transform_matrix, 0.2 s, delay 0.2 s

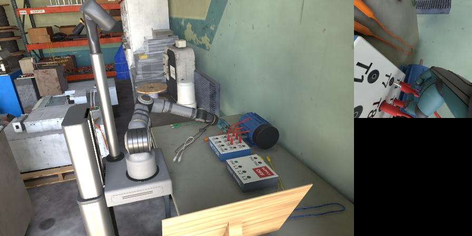R 587 238 94, 60 -45 -66, 63 77 5, 1, tips 14 28 90, 16 46 91, 5 38 53. Base. Camera 38 -936 764, 19 89 -41, 97 -23 -6
matrix: -0.491 0.634 0.597 0.587 0.450 0.772 -0.449 0.238 -0.746 0.048 -0.664 0.094; gripper: 0.001; thumb: 0.014 0.028 0.090; index: 0.016 0.046 0.091; middle: 0.005 0.038 0.053
base: 0.000 0.000 0.000

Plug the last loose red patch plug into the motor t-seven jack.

matrix: -0.491 0.634 0.597 0.586 0.450 0.772 -0.449 0.238 -0.746 0.049 -0.665 0.090; gripper: 0.000; thumb: 0.018 0.049 0.076; index: 0.020 0.026 0.076
